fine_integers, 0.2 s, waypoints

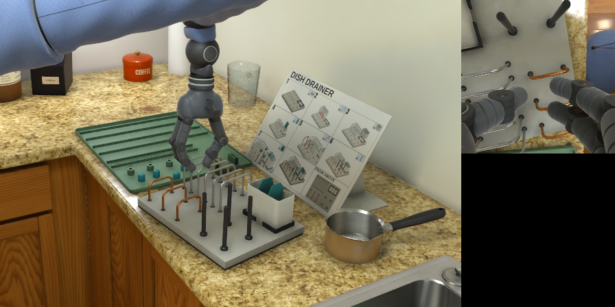R 598 -333 164, -10 -6 -99, -88 48 6, 22, tips 0 -23 176, 15 22 178, -15 22 178. Base. Camera -488 -1189 839, 74 52 -43, 59 -81 4
59811,-33300,16431,15466,-25955,-6,2250,0,-2309,17629,1517,2195,17825,-1517,2186,17806,0,0,0

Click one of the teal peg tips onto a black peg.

62624,-30303,15997,13501,-27328,-117,2242,0,-2265,17626,1517,2122,17819,-1517,2218,17814,6,14,12
